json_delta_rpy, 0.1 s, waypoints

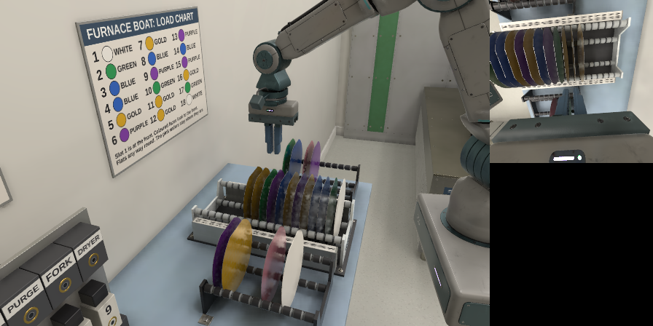R 534 -65 205, 0 0 -100, 99 -17 0, 8. Base. Camera 404 749 572, 22 -87 -44, -97 -22 -5

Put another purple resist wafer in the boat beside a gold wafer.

{"arm": {"position": {"x": -47.0, "y": -67.3, "z": 1.1}, "rotation": {"roll": 0.3, "pitch": 0.5, "yaw": 0.0}, "grip": 0.08}, "base": {"forward": 1.0, "left": 0.0, "turn_left": 0.0}}
